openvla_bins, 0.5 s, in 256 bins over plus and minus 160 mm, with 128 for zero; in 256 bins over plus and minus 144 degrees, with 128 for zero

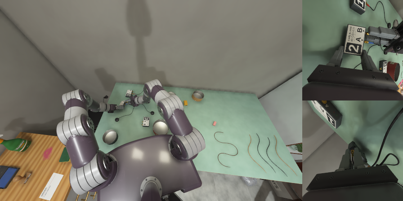R -224 13 943, -84 11 54, 30 91 28, 14. L -286 69 925, 55 10 83, 84 -10 -54, 54. Base. Camera 846, 0 -56 -83

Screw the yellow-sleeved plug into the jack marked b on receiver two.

134 126 125 163 123 106 37 128 128 128 128 128 128 120 128 128 128
